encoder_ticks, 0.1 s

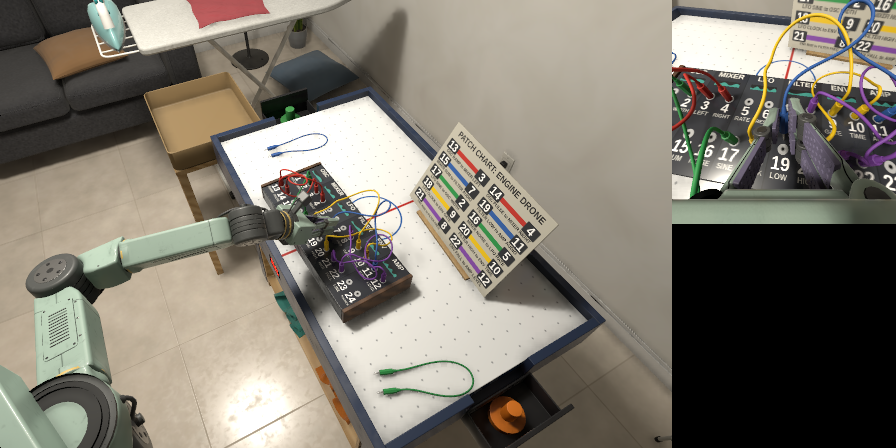R joints -81 78 88 118 127 51 -35, 822 126 855, 79 -14 -59, -17 -99 0, 11. Torso joints 614. Base. Camera 348 -314 1660, 47 41 -78, 66 -75 0
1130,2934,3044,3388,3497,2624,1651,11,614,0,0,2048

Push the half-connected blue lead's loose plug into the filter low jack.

1119,2926,3052,3397,3506,2622,1651,8,614,0,0,2048
